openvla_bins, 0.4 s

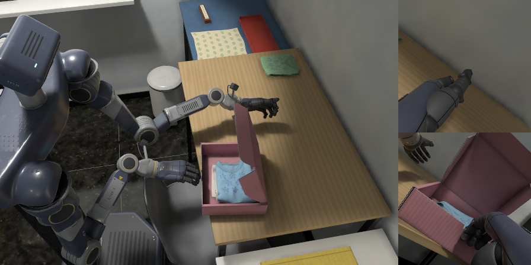R -36 166 1274, 52 53 67, 86 -34 -39, 44, tips 15 17 124, 21 76 125, 4 76 126, -12 77 122, -27 79 109. L 280 -52 1364, 65 74 -19, -72 52 -45, 0, tips 64 -95 80, 23 -81 105, 4 -84 111, -13 -78 105, -31 -68 91. Base. Camera 1996, -1 -63 -78

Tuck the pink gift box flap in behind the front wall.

140 129 127 128 126 126 117 128 128 128 128 128 128 128 128 128 128 128 128 128 128 128 128 128 128 128 128 128 0 128 128 128 128 128 128 128 128 128 128 128 128 128 128 128 128 128 128
